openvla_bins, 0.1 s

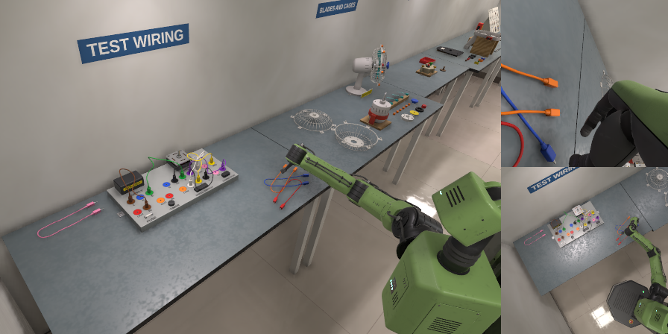R 240 -9 1511, 53 51 68, -28 -65 70, 14, tips 15 26 124, 15 67 125, 7 43 74, -10 40 66. Base. Camera 957, 9 -79 -61

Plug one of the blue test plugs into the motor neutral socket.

129 131 131 127 130 127 38 128 128 128 128 128 128 128 128 128 128 128 128 128 128 128
